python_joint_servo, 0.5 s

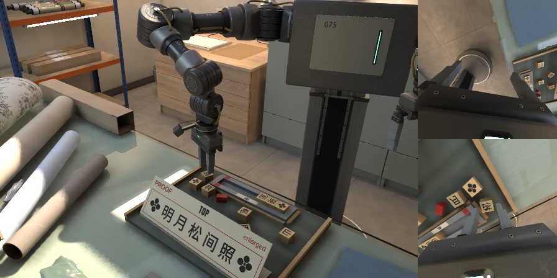R joints 98 53 -124 122 -64 -10 18, 408 -356 62, 1 0 -100, -67 -74 -1, 38. L joints 131 21 -127 125 -52 21 -136, 431 172 254, 0 0 -100, 58 -82 0, 110. Torso joints 687. Camera 1316 -33 678, -83 -29 -48, -33 94 0
right.servo_j([1.719, 0.919, -2.162, 2.132, -1.114, -0.174, 0.306])
right.gripper.move(0.038)
left.servo_j([2.291, 0.358, -2.216, 2.186, -0.911, 0.361, -2.372])
left.gripper.move(0.110)
torso.move(0.687)

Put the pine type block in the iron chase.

right.servo_j([1.662, 0.898, -2.165, 2.098, -1.084, -0.202, 0.293])
right.gripper.move(0.044)
